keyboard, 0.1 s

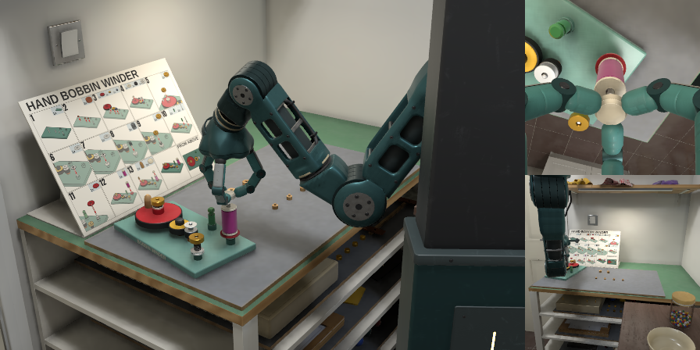R -73 544 1124, 0 100 0, 72 0 -70, 20, tips 0 -19 135, 15 9 136, -17 10 136. Base. Camera 664, -1 40 91, 100 2 0

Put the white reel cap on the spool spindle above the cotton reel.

> x15
